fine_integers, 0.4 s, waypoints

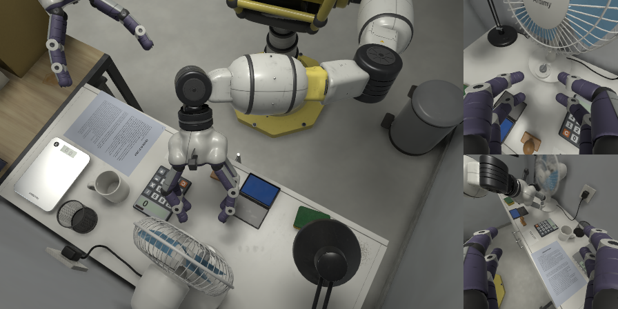R 727 -298 337, 53 58 -61, 75 -66 3, 202, tips 29 -117 235, 29 116 235, -29 116 235, -29 -116 235. L 979 52 141, 66 23 -72, 33 -94 0, 80, tips 29 53 234, 29 -53 235, -29 -53 235, -29 53 235. Camera 1163 274 1116, -34 -19 -92, -34 94 -7
72743,-29780,33725,-23193,-10734,-11536,20170,2947,-11662,23464,2948,11636,23472,-2948,11636,23472,-2948,-11638,23471,97934,5185,14120,-27581,-4694,-11172,7984,2948,5269,23449,2948,-5275,23473,-2948,-5274,23473,-2948,5279,23473

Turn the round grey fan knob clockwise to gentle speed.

72743,-29777,33722,-23192,-10734,-11537,20170,2947,-11659,23465,2948,11634,23473,-2948,11634,23473,-2948,-11634,23473,104123,6577,10264,-25119,-4467,-15079,8033,2948,5322,23522,2948,-5319,23479,-2948,-5318,23479,-2948,5318,23479
